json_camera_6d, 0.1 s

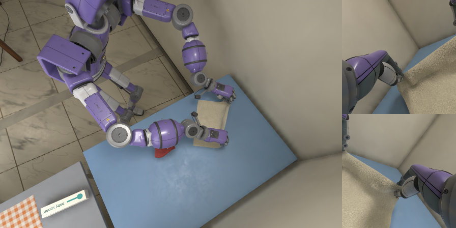R 250 125 941, 38 40 84, 91 1 -41, 0, tips 16 38 125, 21 52 126, 4 49 126, -12 47 122. L 309 -66 1015, 48 45 75, -83 -4 56, 0, tips 15 -41 123, 21 -49 125, 3 -51 125, -13 -47 121. Base. Camera 1785, 1 -36 -93
{"right": {"position": [0.250, 0.125, 0.941], "rotation": [0.167, -0.919, 0.358, 0.912, 0.006, -0.411], "gripper": 0.000, "thumb": [0.016, 0.038, 0.125], "index": [0.021, 0.052, 0.126], "middle": [0.004, 0.049, 0.126], "ring": [-0.012, 0.047, 0.122]}, "left": {"position": [0.309, -0.066, 1.015], "rotation": [-0.281, 0.894, -0.348, -0.830, -0.044, 0.557], "gripper": 0.000, "thumb": [0.015, -0.041, 0.123], "index": [0.021, -0.049, 0.125], "middle": [0.003, -0.051, 0.125], "ring": [-0.013, -0.047, 0.121]}, "base": [0.000, 0.000, 0.000]}

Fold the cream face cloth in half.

{"right": {"position": [0.268, 0.141, 0.968], "rotation": [0.170, -0.918, 0.359, 0.910, 0.006, -0.415], "gripper": 0.000, "thumb": [0.017, 0.056, 0.119], "index": [0.020, 0.043, 0.122], "middle": [0.004, 0.042, 0.123], "ring": [-0.012, 0.048, 0.122]}, "left": {"position": [0.327, -0.050, 1.043], "rotation": [-0.281, 0.894, -0.350, -0.827, -0.040, 0.560], "gripper": 0.000, "thumb": [0.017, -0.052, 0.119], "index": [0.020, -0.043, 0.122], "middle": [0.004, -0.047, 0.124], "ring": [-0.013, -0.047, 0.121]}, "base": [0.000, 0.000, 0.000]}
